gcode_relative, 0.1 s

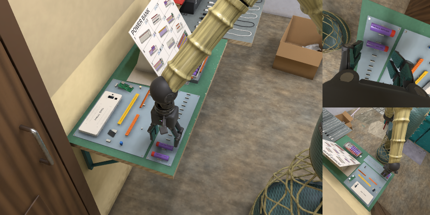R 721 14 50, 0 1 -100, 96 -27 -1, 76. Camera 650 665 926, 8 -67 -74, -100 -9 -3

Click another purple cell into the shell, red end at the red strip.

G91 G1 X-0.7 Y0.0 Z-5.2 A-0.6 B-0.3 C0.0 S75.8
